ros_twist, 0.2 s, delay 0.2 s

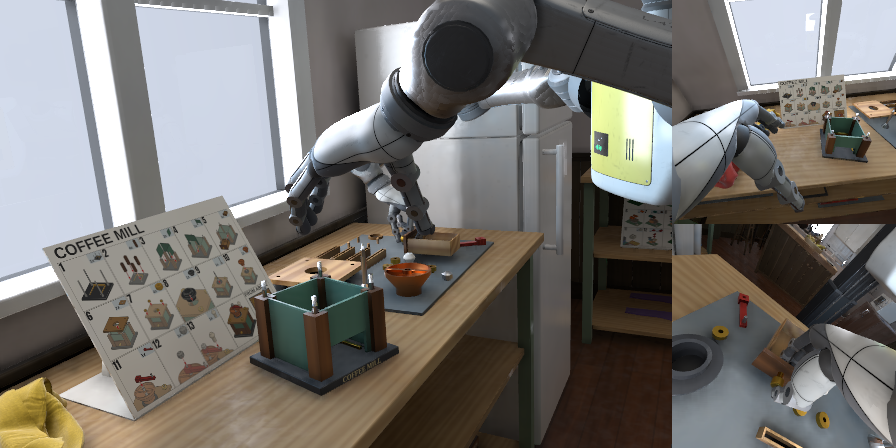R 433 -530 61, 0 0 -100, -88 48 0, 30, tips 15 28 134, 26 74 135, 7 74 135, -11 44 65. L 582 417 342, -9 -51 -86, -94 33 -10, 104, tips 9 10 133, 25 -112 135, 6 -113 135, -11 -113 131. Base. Camera 612 1021 473, 1 -97 -23, -100 1 -8

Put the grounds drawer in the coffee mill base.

right_twist: {linear: {x: 0.025, y: 0.227, z: 0.078}, angular: {x: 0.01, y: 0.02, z: 0.88}}
right_gripper: {position: 0.015}
right_thumb: {thumb_x: 0.000, thumb_y: 0.000, thumb_z: 0.000}
right_index: {index_x: 0.000, index_y: 0.000, index_z: 0.000}
right_middle: {middle_x: 0.000, middle_y: 0.000, middle_z: 0.000}
right_ring: {ring_x: 0.000, ring_y: 0.002, ring_z: -0.005}
left_twist: {linear: {x: 0.001, y: 0.003, z: -0.002}, angular: {x: 0.00, y: 0.00, z: 0.00}}
left_gripper: {position: 0.104}
left_thumb: {thumb_x: 0.000, thumb_y: 0.000, thumb_z: 0.000}
left_index: {index_x: 0.000, index_y: 0.000, index_z: 0.000}
left_middle: {middle_x: 0.000, middle_y: 0.000, middle_z: 0.000}
left_ring: {ring_x: 0.000, ring_y: 0.000, ring_z: 0.000}
cmd_vel: {linear: {x: 0.000, y: 0.000}, angular: {z: 0.00}}
